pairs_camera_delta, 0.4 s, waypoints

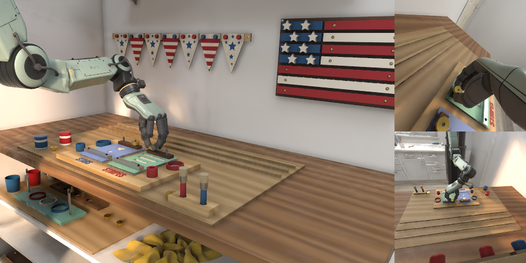R -140 38 1119, 0 97 24, 82 14 -56, 17, tips 20 37 148, 32 74 150, 8 73 149, -13 51 67. Base. Camera 380, 2 -97 -24

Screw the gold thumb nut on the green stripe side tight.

position x=+1 y=-1 z=+1 rotation rx=-1.8 ry=+34.7 rz=+9.3 grip=-15 thumb thumb_x=+3 thumb_y=+13 thumb_z=-3 index index_x=-2 index_y=-9 index_z=-3 middle middle_x=+0 middle_y=-4 middle_z=-2 ring ring_x=+0 ring_y=-1 ring_z=+1 | base forward=+0 left=+0 turn_left=+0.0
